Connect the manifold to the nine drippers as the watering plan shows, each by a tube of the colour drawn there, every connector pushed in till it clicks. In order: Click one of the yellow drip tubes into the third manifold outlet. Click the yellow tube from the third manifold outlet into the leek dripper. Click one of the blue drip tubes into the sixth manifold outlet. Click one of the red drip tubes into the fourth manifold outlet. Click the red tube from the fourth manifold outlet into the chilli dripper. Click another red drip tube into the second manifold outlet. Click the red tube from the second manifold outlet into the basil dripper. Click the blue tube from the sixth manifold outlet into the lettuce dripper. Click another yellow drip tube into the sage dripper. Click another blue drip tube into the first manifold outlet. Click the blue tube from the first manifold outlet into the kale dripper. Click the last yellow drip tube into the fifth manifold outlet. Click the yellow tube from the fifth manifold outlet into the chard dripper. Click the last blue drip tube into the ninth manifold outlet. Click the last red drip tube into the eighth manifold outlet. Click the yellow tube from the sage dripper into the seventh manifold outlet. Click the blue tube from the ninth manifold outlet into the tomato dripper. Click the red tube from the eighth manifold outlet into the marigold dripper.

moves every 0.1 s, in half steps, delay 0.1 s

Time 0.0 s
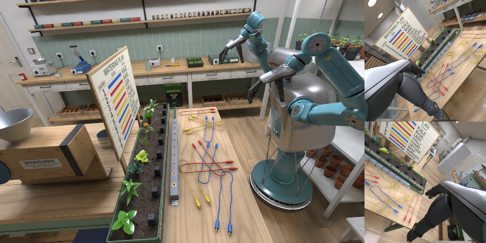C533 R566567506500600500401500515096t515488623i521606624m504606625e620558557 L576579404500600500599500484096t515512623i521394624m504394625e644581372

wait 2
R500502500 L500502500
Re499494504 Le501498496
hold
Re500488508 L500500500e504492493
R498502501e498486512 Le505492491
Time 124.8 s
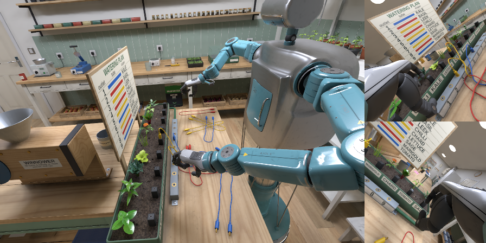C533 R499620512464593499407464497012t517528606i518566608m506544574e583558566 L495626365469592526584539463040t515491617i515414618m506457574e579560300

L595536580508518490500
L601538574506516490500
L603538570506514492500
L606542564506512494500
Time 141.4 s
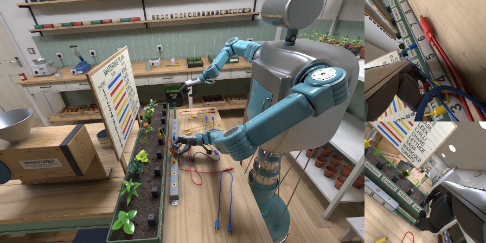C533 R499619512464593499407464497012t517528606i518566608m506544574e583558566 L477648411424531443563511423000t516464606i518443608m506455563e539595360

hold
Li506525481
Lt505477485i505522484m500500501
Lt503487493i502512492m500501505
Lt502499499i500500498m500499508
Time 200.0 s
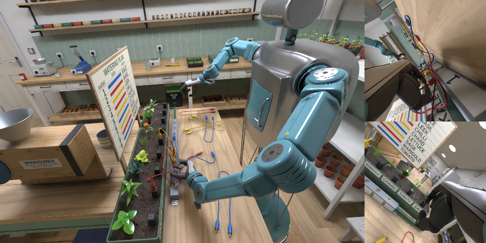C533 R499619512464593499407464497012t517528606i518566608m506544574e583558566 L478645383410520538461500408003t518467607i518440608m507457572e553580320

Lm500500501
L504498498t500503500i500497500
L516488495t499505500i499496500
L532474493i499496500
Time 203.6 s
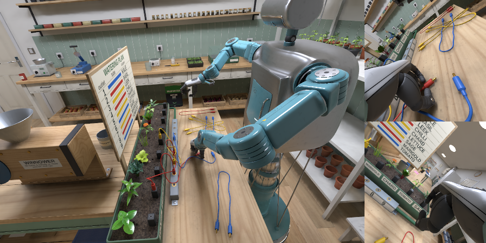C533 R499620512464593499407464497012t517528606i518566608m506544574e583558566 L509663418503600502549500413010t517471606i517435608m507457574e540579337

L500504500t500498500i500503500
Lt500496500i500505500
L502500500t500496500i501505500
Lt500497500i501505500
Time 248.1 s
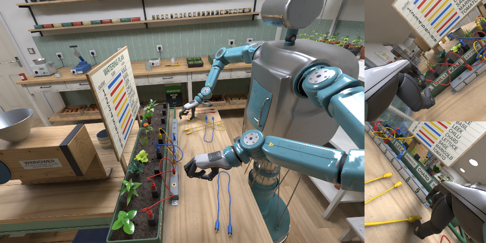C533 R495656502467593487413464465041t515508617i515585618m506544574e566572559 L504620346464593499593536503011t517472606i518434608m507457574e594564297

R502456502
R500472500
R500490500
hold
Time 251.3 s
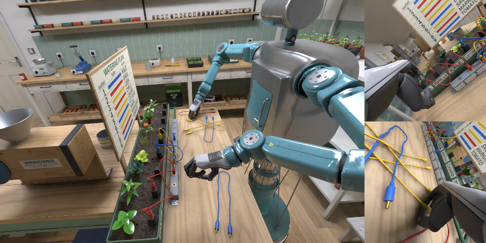C533 R509664515486598513433500426004t517533606i518561607m506544574e568565561 L503620346464593499593536503011t517472606i518434608m507457574e594564297

Rt500500499i500498499
Rt501508495i501492495m500500497
Rt502515491i503486491
Rt502516491i503485491m500500497
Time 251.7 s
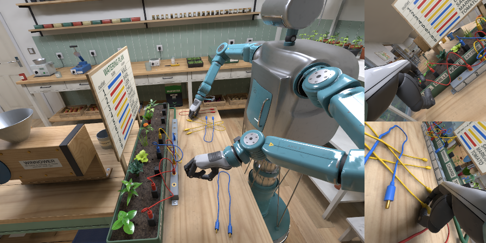C533 R509664515486598513433500426001t517535605i518558606m506544573e568565561 L503620346464593499593536503011t517472606i518434608m507457574e594564297

R498498500t502513494i503486493m500500497
R498484500496500500500t501508497i501490496m500500497
R498468500494502500500t502509497m500500497e512484506
R498468500490504500500i502490494m500500497
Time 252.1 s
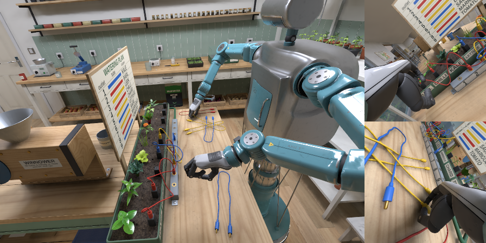C533 R508662515486598511433499426001t517535605i518558607m506544569e568564561 L503620346464593499593536503011t517472606i518434608m507457574e594564297

R498478502486504497500t501510495m500500497
R496484504484504497500
R494482504484506499500m500500497
R492482504484506499500
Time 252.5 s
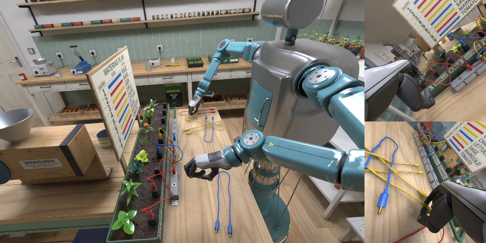C533 R508657515487599502430493429001t518535605i518558607m506544565e569560562 L503620346464593499593536503011t517472606i518434608m507457574e594564297

R496482504482506497500
R492472504466510495500m500501499e518502507
R486456507448516490500e541520516
R485448513433520483500i502489493e540532514
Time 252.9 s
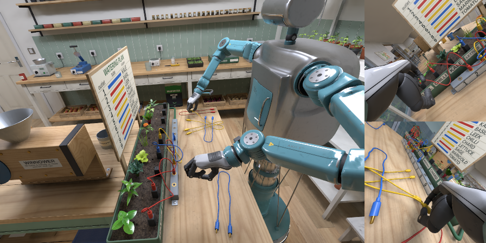C533 R506653515488598484426481436001t517535605i518558607m506544563e570557562 L504620346464593499593536503011t517472606i518434608m507457574e593563297

R479446517433520483500e520528505
R471454513435522486500t502511495i503488493e504530498
R468458511435524484500t502512494
R464460511435524482500t502514492i501485490
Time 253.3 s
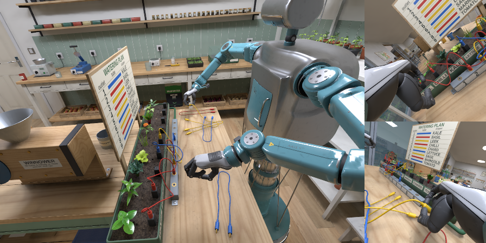C533 R501641517493580440414465463001t517535605i523557607m506545563e575564564 L504620346464593499593536503011t517472606i518434608m507457574e594564297

R460460508437524480500t503517490i496485489
R454462508441524478500t505519489i497483488
R450462508443526476500t506521488i501480485
R440462508445530474500t506521487i503478484
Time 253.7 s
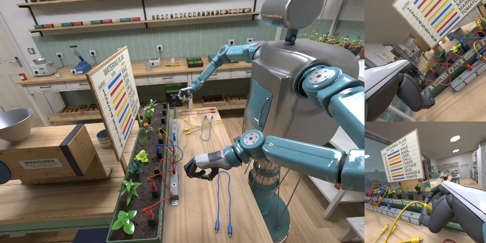C533 R490630518489542410404471499000t516536605i519558607m506545563e569570560 L503620346464593499593536503011t517472606i518434608m507457574e594564297

R432462507451534472500i504479484
R418466507461538473500t505517490i504482487m500501499
R408470509471540473500t505518490i504481487
R406486508485538479500t505520488i505479485e469498483
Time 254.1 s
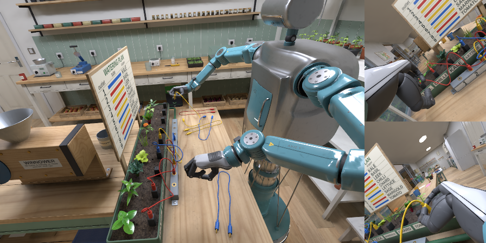C533 R475622519472519406404492527000t517536605i518558607m506545562e566571559 L504620346464593499593536503011t517472606i518434608m507457574e594564297

R412506507497534484500t504522487i505479484
R436524504502524490500
R464534503504514496500
R486528501t503521488
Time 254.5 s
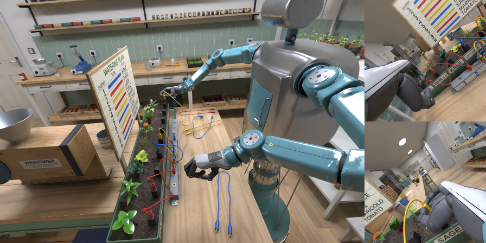C533 R459624521456519412411503546001t518536605i519558607m506546562e559573554 L503620346464593499593536503011t517472606i518434608m507457574e594564297

Rt503517491i504482487
R500502500502502500500t502513494i503485490m500500498
Rt502509497i502489493
Rt502508497m500500499
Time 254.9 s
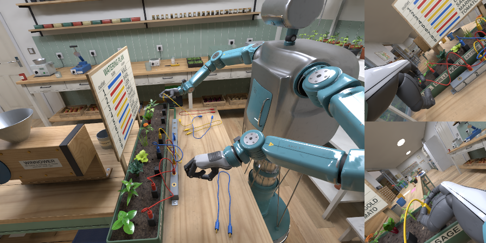C533 R458627521454520414412503548001t518535605i519558607m506546561e557575553 L503620346464593499593536503011t517472606i518434608m507457574e594564297

Rt502509496m500500501
hold
hold
hold
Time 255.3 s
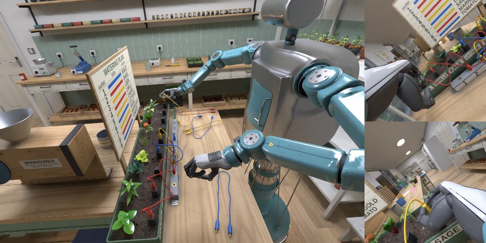C533 R458627521454520414412503548002t519534606i519557607m506546561e557575553 L503620346464593499593536503011t517472606i518434608m507457574e594564297

hold
R500504502494500510500
R500508502487500518500t501508497i502492495m500499501
R500510500489500514500t501507497i502493496
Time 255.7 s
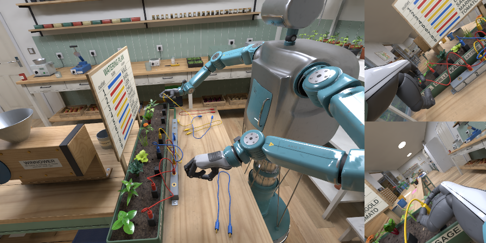C533 R458627521453515413412500548002t519534606i519557607m506546561e557576552 L504620346464593499593536503011t517472606i518434608m507457574e594564297

R500508500t501506498i501494496m500500501
R500508500t500505498
R500508500i500495497
R500506500
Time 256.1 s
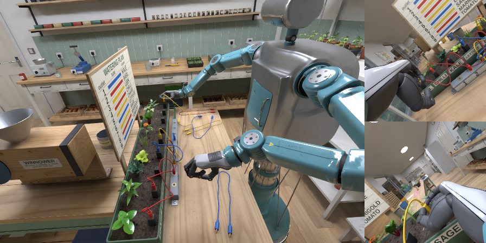C533 R458629521452511413412498548002t518534606i519558607m506545563e556581549 L504620346464593499593536503011t517472606i518434608m507457574e594564297

Rt501505498
Rt501504498
hold
Rt500506498
R500506500t501510496i502491495m500500501
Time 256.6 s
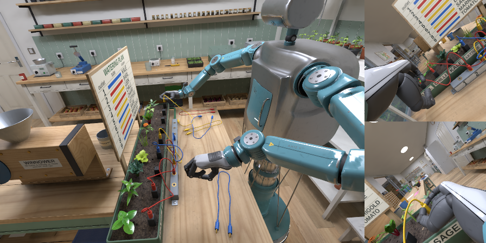C533 R458629521452511413412498548003t519534606i519558607m506545563e555581549 L503620346464593499593536503011t517472606i518434608m507457574e594564297

R500510500t501514493i502488492
R500514500t501516492i503486491
R500516502500500498500t501518490i501484489
R500518502t501521488i499482488m500500499
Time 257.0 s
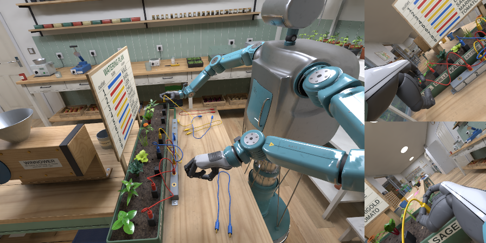C533 R458630521452510413412498548001t520534606i522557606m506545564e555582548 L504620346464593499593536503011t517472606i518434608m507457574e594564297

R502520500502500496500t502522486i503480486
Rt502523485i505479484
Rt502522486
R502508500t501522486
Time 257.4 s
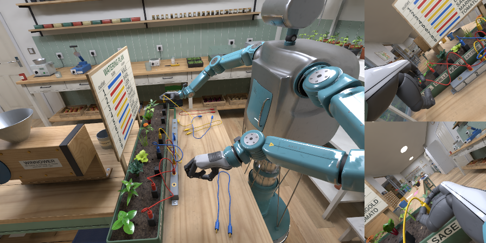C533 R457631521452511413412498548001t520536605i519558607m506545563e555582548 L504620346464593499593536503011t517472606i518434608m507457574e593564297

R502502500500500500500
R502500500
hold
hold
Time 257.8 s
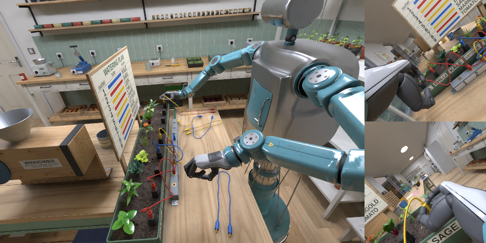C533 R457630521452511413412498548000t519536605i519558607m506545563e555582548 L503620346464593499593536503011t517472606i518434608m507457574e594564297

Rt501512494i503488493
Rt501500500i500499500
Rt500499500i500501500
Rt500499500i500501500
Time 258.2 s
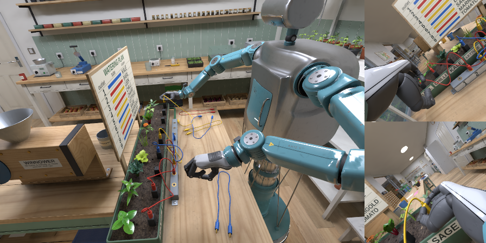C533 R457630521452511413412498548002t519535606i518558607m506545563e555582548 L504620346464593499593536503011t517472606i518434608m507457574e594564297

hold
hold
R500496502t500496500i500502499
R500490502i500503499
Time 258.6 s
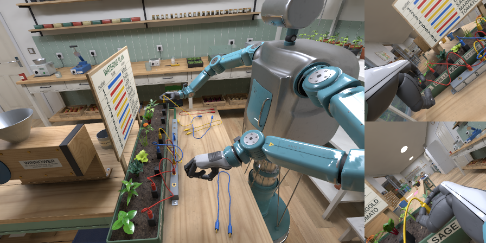C533 R458631521452511413412498548004t520534606i518560607m506545563e555582548 L503620346464593499593536503011t517472606i518434608m507457574e594564297

R500484502t500496500
R502484502t499499500m500499504
R502488502i500501501m500499506
R500494502i499501501m500500506
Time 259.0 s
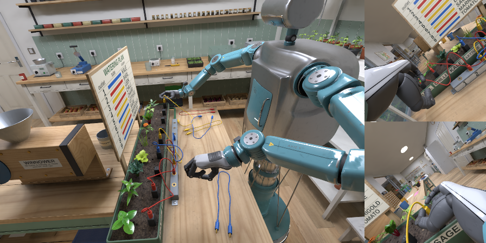C533 R458628522452511413412498548009t519529606i518563607m506544565e556580550 L503620346464593499593536503011t517472606i518434608m507457574e594564297

Rt499500500m500500506
Rm500499505
Rm500500502
Rm500500503
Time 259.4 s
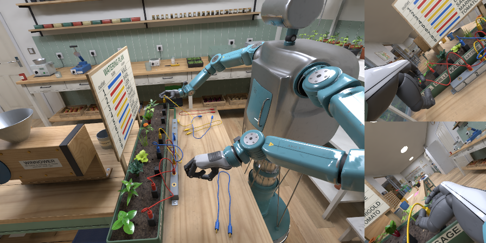C533 R458627522452511413412498548009t518530606i518564608m506544572e556580550 L503620346464593499593536503011t517472606i518434608m507457574e594564297

R502500498t500505499i501495498m500500501
Rt499502500i500498500m500500502
Rt500504501i501496501
Ri500496501
Rt500503500i500495500
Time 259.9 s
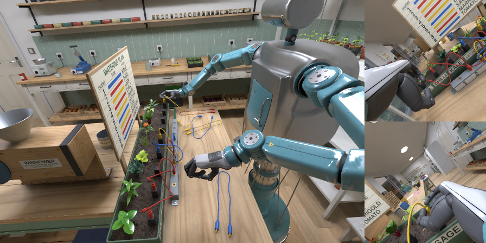C533 R458627522452511413412498548004t518533606i518560608m506544574e557580551 L503620346464593499593536503011t517472606i518434608m507457574e594564297

Rt500503500i501495500
Ri501495500
Rt500502500i501495500
Rt500501498i500497498m500500499
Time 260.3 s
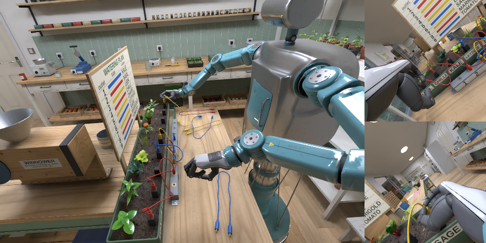C533 R458627522452511413412498548000t518536607i519555608m506544574e557580551 L503620346464593499593536503011t517472606i518434608m507457574e594564297

Rt501508494i501492494m500500497
Rt502515490i503487489
R500502500t502516491i503486490m500500497
R500502500t501511495i502489494m500500497
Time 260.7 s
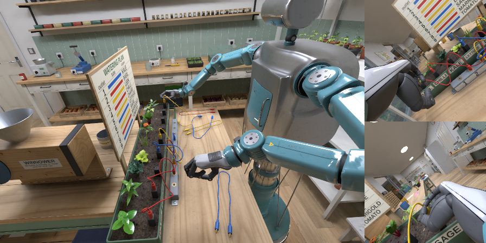C533 R458627522452511413412498548000t518537605i519553607m507544572e557580551 L503620346464593499593536503011t517472606i518434608m507457574e594564297

Rm500500497
Rt501511494i502488493m500500497
Rt501512493i502488492m500500497
R500504500t501516491i502485490m500500497
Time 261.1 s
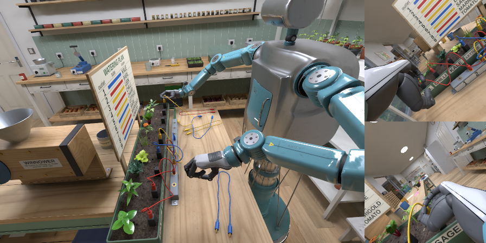C533 R458627522452511413412498548000t518537605i519553608m507544568e556580550 L504620346464593499593536503011t517472606i518434608m507457574e594564297

R502510500t502518489i504483487m500500497
R502516502t502520487i504481485m500500497
R502522502t502520487i504480485
R502528504m500501498
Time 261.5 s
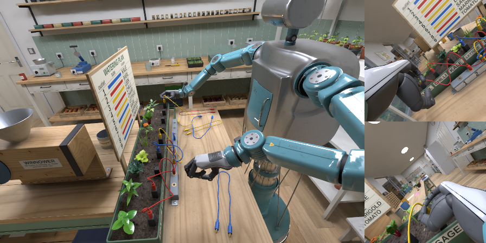C533 R458627521452510413412497548000t519538605i519553608m507544564e556581550 L504620346464593499593536503011t517472606i518434608m507457574e594564297

R504532504
R504538504
R506542504
R508544506
